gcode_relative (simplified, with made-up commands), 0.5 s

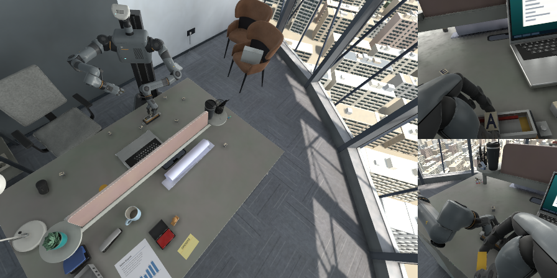R 543 -59 272, -56 18 -81, 49 86 -14, 12, tips 16 26 124, 25 64 125, 6 45 64, -14 43 57. L 615 134 54, 32 -30 -90, -55 -83 8, 13, tips 16 -26 123, 25 -65 124, 6 -45 64, -14 -43 57. Base. Camera 1637 403 1358, -49 14 -86, 11 99 10

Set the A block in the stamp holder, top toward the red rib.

T1 G91 G1 X0.0 Y0.0 Z0.0 A0.0 B0.0 C0.0 S0.0
T2 G91 G1 X-0.1 Y0.3 Z10.4 A0.0 B0.0 C0.0 S19.6
T2 M100 (thumb) -0.5 10.8 0.5
T2 M100 (index) 1.2 -11.7 1.3
T2 M100 (middle) 0.0 0.5 2.0
T2 M100 (ring) 0.0 0.5 2.0
